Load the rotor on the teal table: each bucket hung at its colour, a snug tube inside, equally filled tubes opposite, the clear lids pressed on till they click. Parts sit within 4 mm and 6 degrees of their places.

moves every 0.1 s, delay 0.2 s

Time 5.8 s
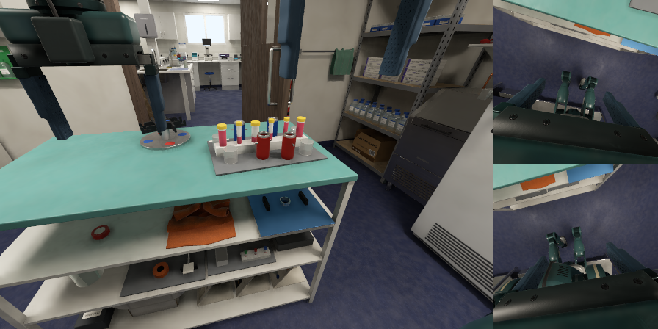C531 R525508304500600500597500523110e588482275 L454526312500600500597500525110e410485253 E487531

hold
R500499500 L500499500
R500495500e500495500 L500495500e500495500
R500489500e500489500 L500489500e500488500
R500484500e500483500 L500484500e500483500
R500480500e500480500 L500480500e500480500
R500475500e499478500 L500475500e501478500
R500474500e498478500 L500474500e501478500
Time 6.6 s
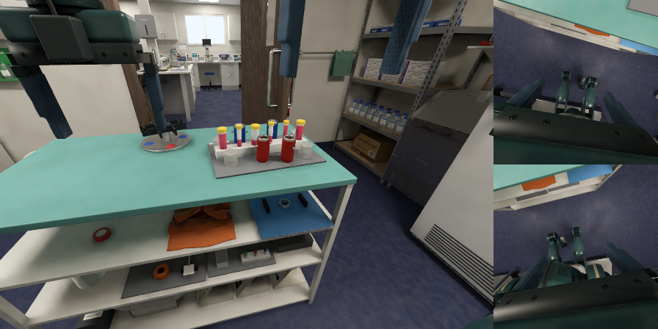C531 R525507304500600500597500523110e588482275 L454526312500600500597500525110e410485253 E487531

R500477500e499479500 L500477500e501479500
R500479500e500479500 L500479500e500480500
R500479500e500479500 L500479500e500479500
R500479500e500479500 L500479500e500479500
R500480500e500479500 L500480500e500479500
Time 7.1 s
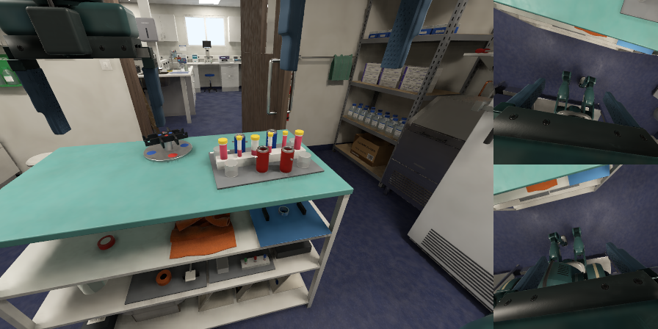C531 R525506304500600500597500523110e587482275 L454524312500600500597500525110e410485253 E487531

R500480500e500479500 L500479500e500479500
R500480500e501479500 L500480500e499479500
R500479500e500479500 L500479500e500479500
R500479500e500479500 L500479500e500480500
R500478500e500479500 L500478500e500479500
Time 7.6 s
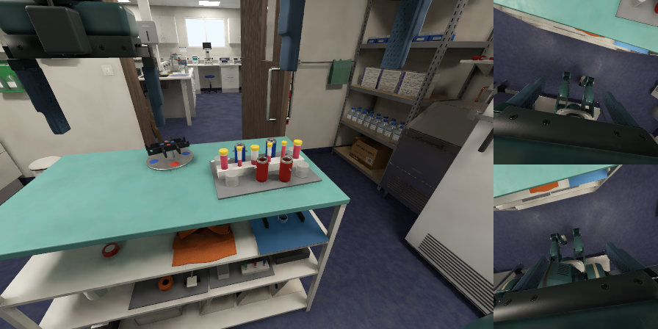C531 R525506304500600500597500523110e587480275 L454524312500600500597500525110e410484253 E487531

R500478500e500479500 L500479500e500479500
R500480500e500479500 L500480500e500479500
R500480500e500479500 L500480500e500479500
R500479500e500479500 L500479500e500479500
R500480500e501480500 L500480500e500479500
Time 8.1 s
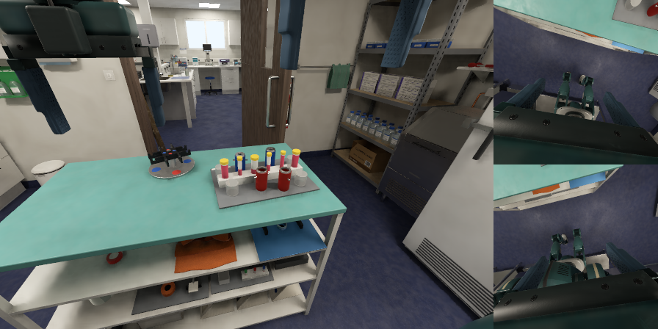C531 R525506304500600500597500523110e587480275 L454524312500600500597500525110e410484253 E487531

R500480500e500480500 L500480500e500479500
R500481500e501480500 L500481500e499480500
R500484500e502480500 L500484500e498480500
R500489500e503485500 L500489500e498484500
hold
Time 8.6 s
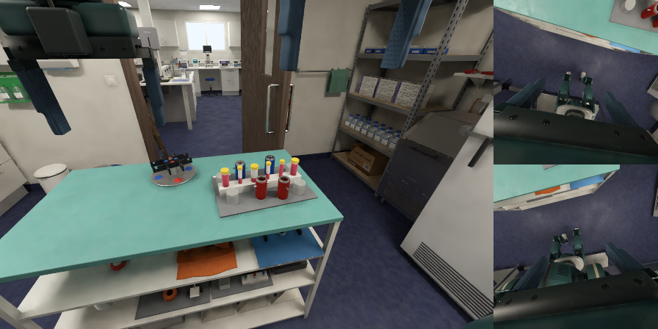C531 R524506304500600500597500523110e587482275 L454525312500600500597500525110e410485253 E487531

hold
hold
hold
hold
hold
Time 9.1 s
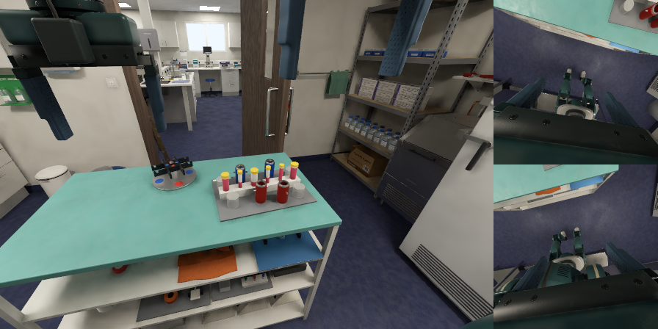C531 R525508304500600500597500523110e588482275 L454526312500600500597500525110e410485253 E487531

B501501496
B504502489
B508503479
B512504469
B515506460
B518507452
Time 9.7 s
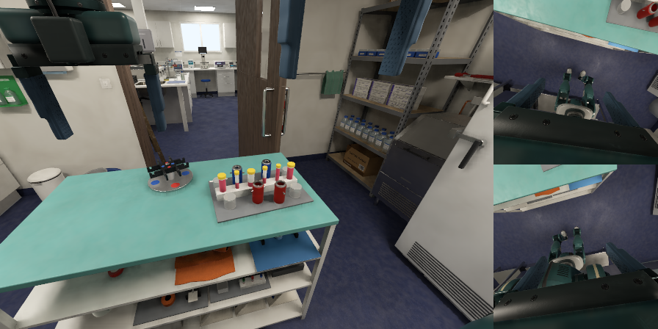C531 R525508304500600500597500523110e588482276 L455526312500600500597500525110e410485254 E487531

B521508444
B524509437
B527510430
B529511425
B530511422
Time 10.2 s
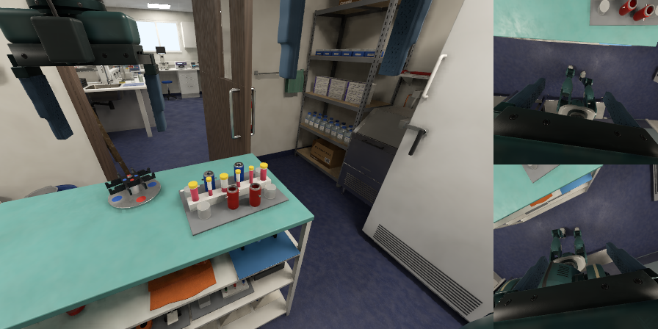C531 R525508304500600500597500523110e588482276 L454526312500600500597500525110e410485253 E487531

B531511419
B531511418
B532511417
B532511417
B531510418
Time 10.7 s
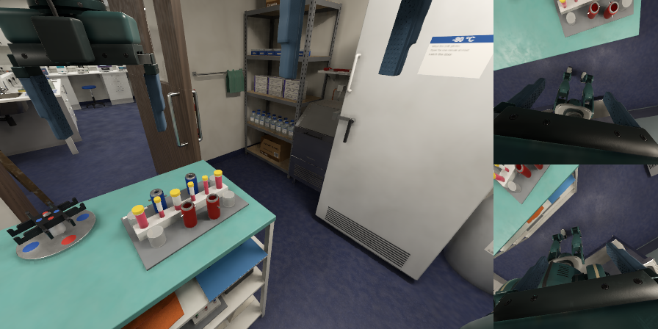C531 R525508304500600500597500523110e589482274 L454526312500600500597500525110e410485258 E487531

B529510422
B528510426
B526510432
B524509437
B521508444
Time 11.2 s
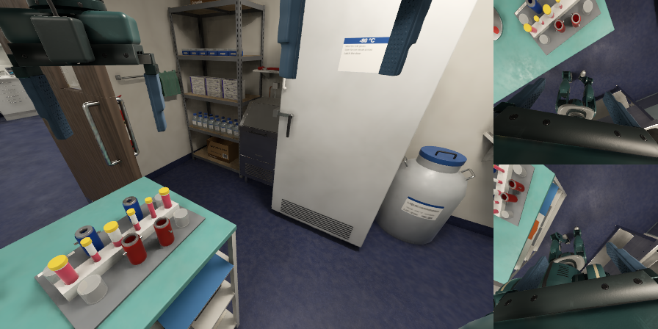C531 R525508304500600500597500523110e588482274 L454526312500600500597500525110e410485257 E487531

B518507452
B515506461
B511504470
B508503479
B504502489
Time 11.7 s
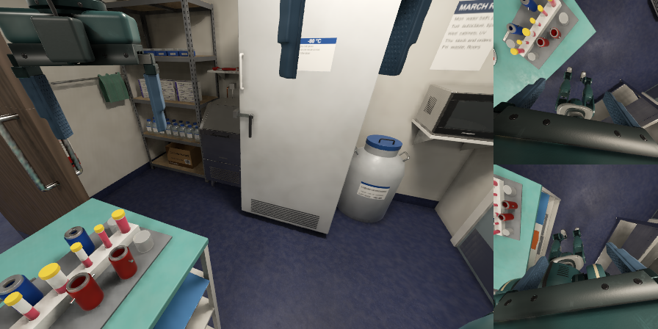C531 R525508304500600500597500523110e588482275 L454526312500600500597500525110e410485255 E487531

hold
hold
E502500
E517504
E545510
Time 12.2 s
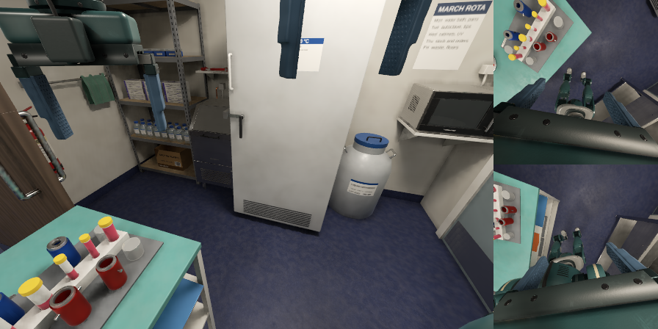C531 R525508304500600500597500523110e588482275 L455526312500600500597500525110e410485253 E487531

E580518
E612525
E632529
E639531
E630529
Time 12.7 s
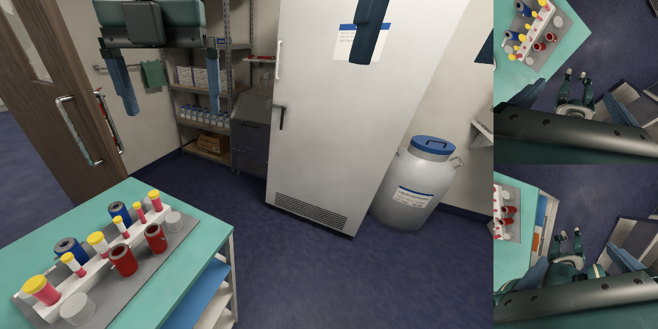C535 R545506295500600500600500497110e598481251 L479525321500600500600500498110e420484277 E502534

E607524
E573516
hold
hold
hold
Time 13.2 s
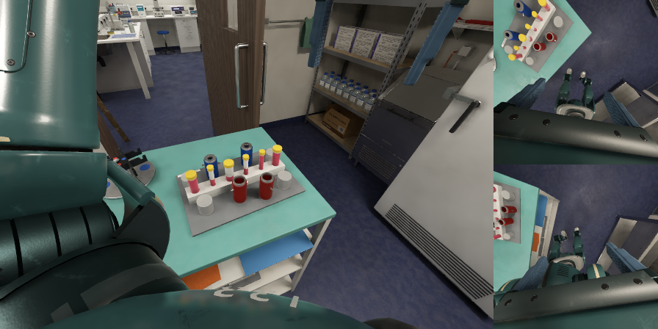C542 R576503259500600500580500440110e595477192 L537521318500600500581500442110e463481315 E537542

hold
hold
hold
L500500501500500500460
L498499506501501500460
L495501512501502499462
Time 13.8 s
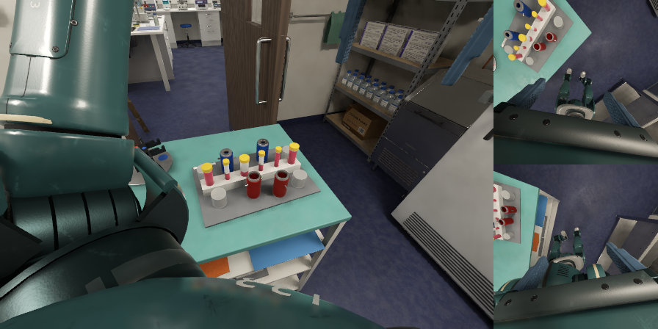C543 R579503253500600500575500433110e591477184 L545521315500600500575500434110e471480318 E542543

L492515519501502498500
L491532524502503498500
L490542527503504497500e481515518
L490546527504505497500e480516517
L490546526504506496500e480519517
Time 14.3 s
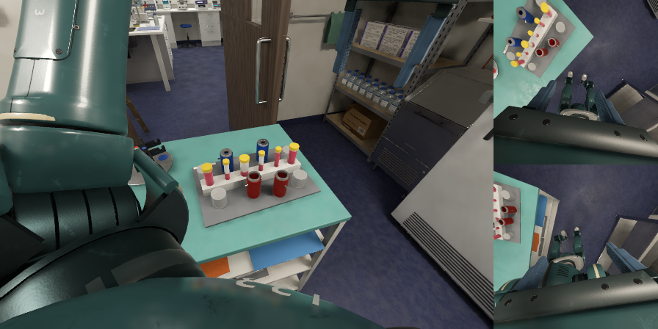C543 R579503253500600500575500433110e591477184 L542527322502600502573500432068e467484323 E542543

L490547526503506496500e481521518
L490546526503506496500e482522517
L491547526504505496500e483522515
L491546526504505496500
L491546526503506496500e483533517
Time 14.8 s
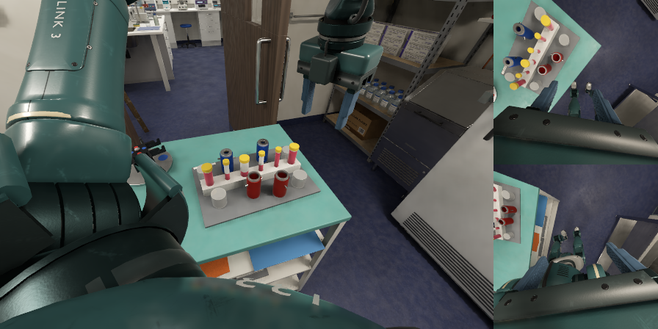C543 R578503253500600500575500433110e591477184 L537552336509599508566500425066e457494332 E542543

L491547526503506496500e483536517
L491548525503505496500e484537515
L492548522503504496500e487534512
L493549520502503496500
L495549516501502497500e494531508
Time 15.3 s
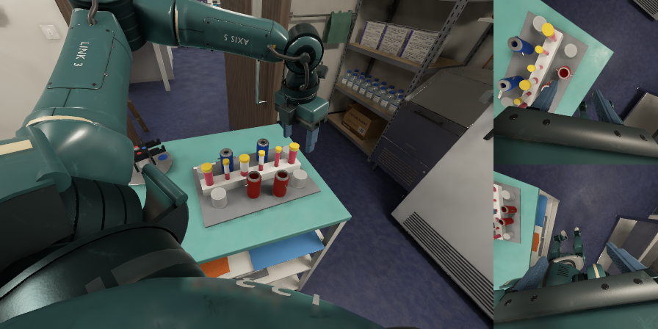C543 R579502253500600500575500433110e591477184 L532575348516598512558500419066e448511340 E542543

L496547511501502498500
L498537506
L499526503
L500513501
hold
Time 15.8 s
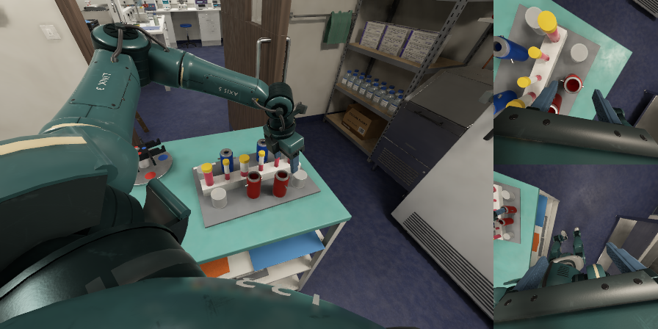C543 R579503253500600500575500433110e591477184 L529601357521597513554500416066e446525344 E542543

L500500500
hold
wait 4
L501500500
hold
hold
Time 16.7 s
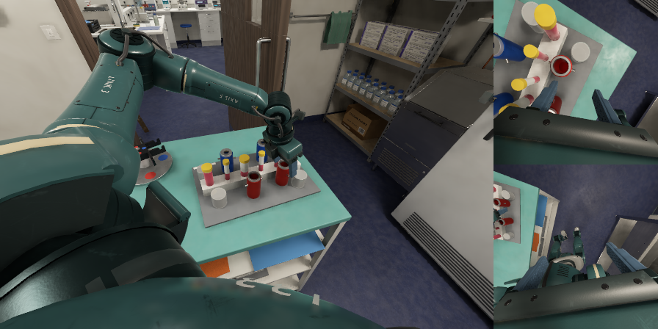C543 R579503253500600500575500433110e591477184 L529606357522597514554500416066e447527345 E542543

hold
L500490502499494502500
L500482506497488505500
L502485512495484506500
L503493516495483506500
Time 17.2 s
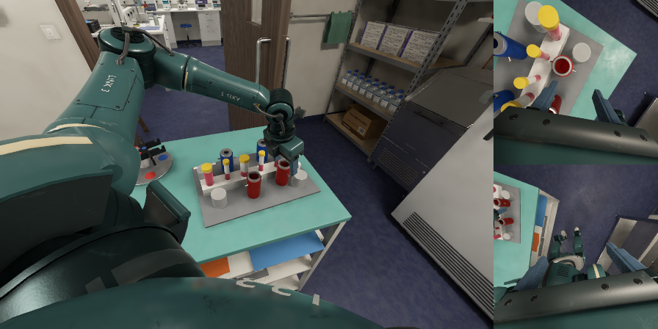C543 R579503253500600500575500433110e591477184 L529603358519597514559500419066e447526344 E542543

L503501517495483506500
L503505517494484505500
L503509516494484504500
L503512515494483504500
L502515511494485504500
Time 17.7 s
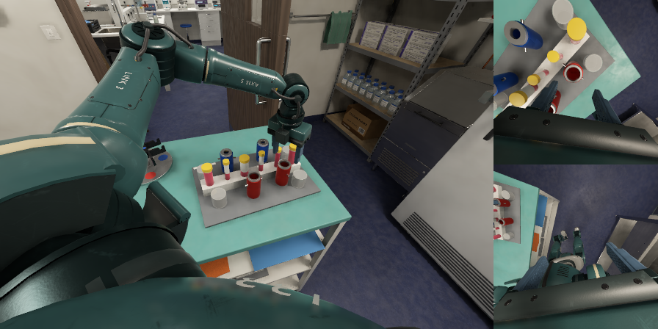C543 R579503253500600500575500433110e591477184 L530602366506600507580500440066e456524345 E542543

L502516506495488503500e516507501
L501511503e509503500
L500504501500498500500
hold
L499500500500500500500
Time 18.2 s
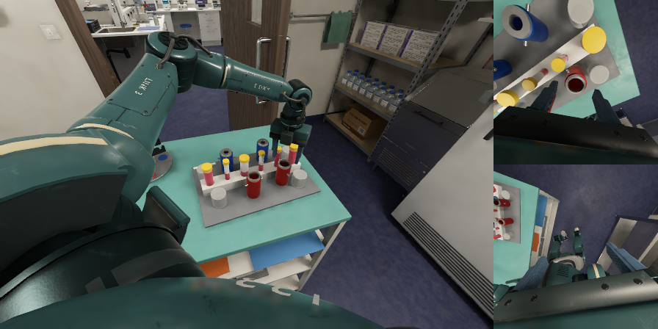C543 R579503253500600500575500433110e591477184 L531608370500600500591500458066e465528346 E542543

L500502500
L500511500
L501519500
L500522500
L500519499
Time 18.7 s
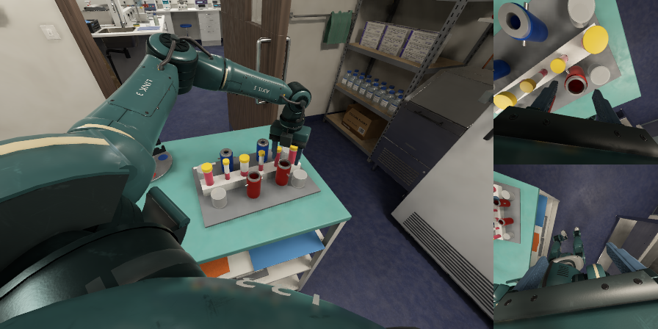C543 R579502253500600500575500433110e591477184 L531611370500600500591500458066e465529346 E542543

L500511500
L500504500500500501500
hold
L500500500500500500470
hold
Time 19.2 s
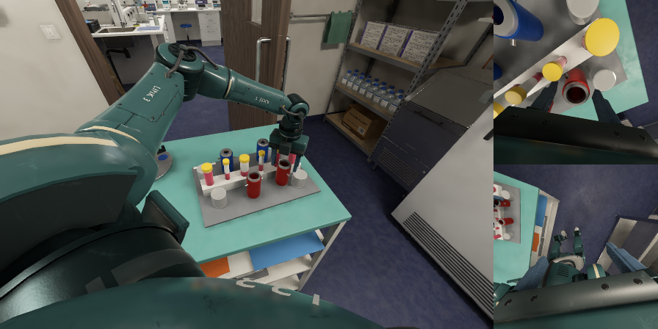C543 R579502253500600500575500433110e591477184 L531617370499600500591501458066e467532347 E542543

hold
L500499500
hold
hold
L500497500
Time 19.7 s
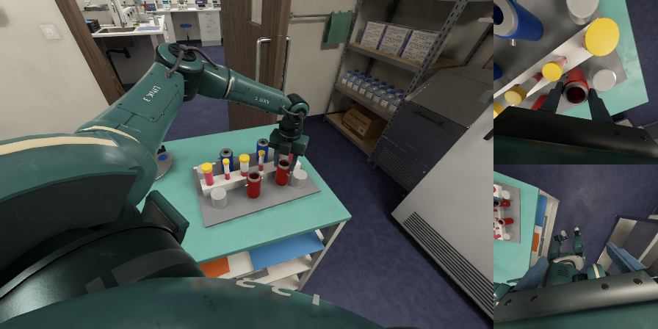C543 R579502253500600500575500433110e591477184 L531617370499600500591501458047e467532347 E542543

L500485500
L499470500500499500500
L496456500500497500500
L492448500500495500500e486474496
L487446501500493500500
L482451501500492500500
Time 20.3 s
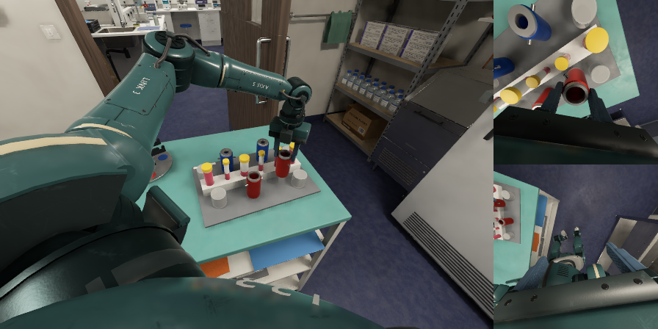C543 R579502253500600500575500433110e591477184 L530606370499600500592501460047e464528346 E542543

L475459502500491500500
L470466503500489500500
L465474503499487500500
L461481503499486500500
L457489503500484500500
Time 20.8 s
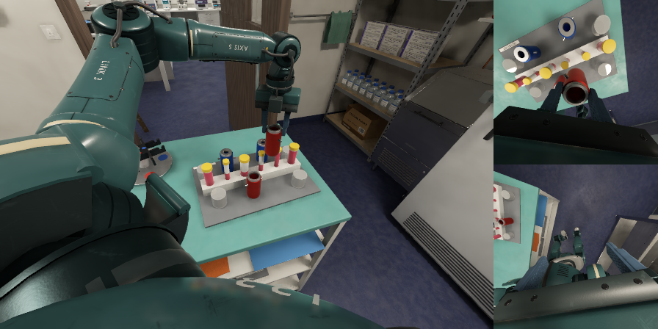C543 R579503253500600500575500433110e591477184 L518581371500600500597500477047e450518343 E542543

L454494503500482501500
L454497503500481501500
L455498504500481500500
L456498503500480500500
L456498503500480500500
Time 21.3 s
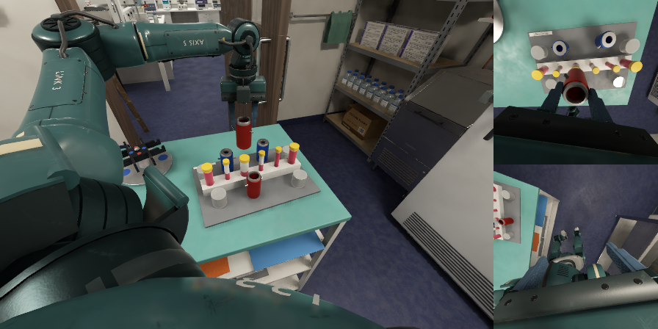C543 R579503253500600500575500433110e591477184 L495577372500600500600500509047e430522338 E542543

L457498503500481500500
L458498503500481500500
L458498503500481500500
L458498503500481500500
L457498503500480501500
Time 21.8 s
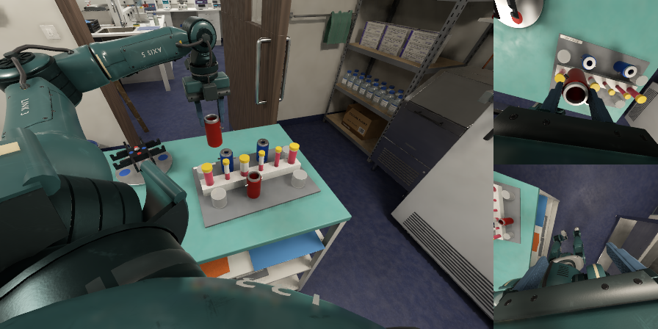C543 R579503253500600500575500433110e591477184 L472576374500600500590500543047e413532330 E542543

L457498503500480501500
L457498503500481500500
L456498504500481500500
L454499504500481500500
L453499504500481500500
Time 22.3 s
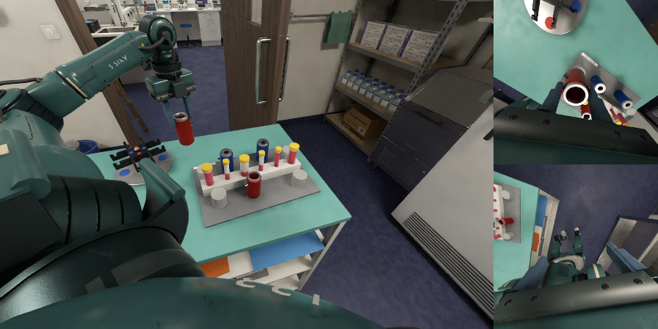C543 R579503253500600500575500433110e591477184 L451576375500600500572500570047e404543321 E542543

L450500503500480501500e488507483
L448501503500481501500e488501483
L449507504500483500500e488497483
L452513504501484500500e488493483
L461521503500487501500e490493485
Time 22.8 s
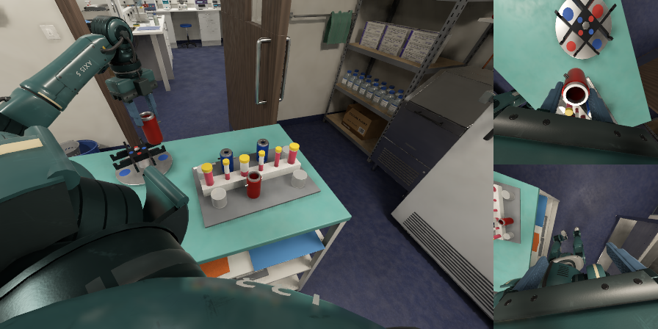C543 R578503253500600500575500433110e591477184 L422577376500600499540500592047e398549313 E542543

L471525502500491501500e493497488
L484526502500495500500e496502492
L493523501501497500500e498504496
L498513501
L500503500500500500500
